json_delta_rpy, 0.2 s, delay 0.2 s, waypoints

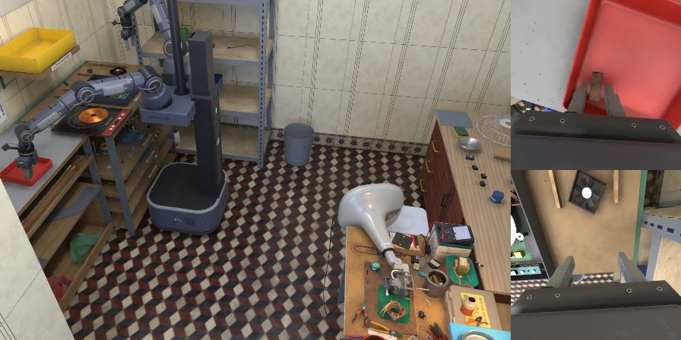R 455 -426 198, 0 2 -100, 1 -100 -2, 72. L 493 722 25, 13 16 -98, 18 -97 -13, 30. Base. Camera -837 2081 1316, 14 -77 -62, -98 -19 1

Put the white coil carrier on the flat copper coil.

{"right": {"position": {"x": 0.0, "y": 0.2, "z": 0.0}, "rotation": {"roll": -0.2, "pitch": 0.0, "yaw": 0.3}}, "left": {"position": {"x": 1.0, "y": -0.1, "z": 43.6}, "rotation": {"roll": -0.1, "pitch": 0.0, "yaw": -0.2}}, "base": {"forward": 0.2, "left": 0.3, "turn_left": 0.0}}
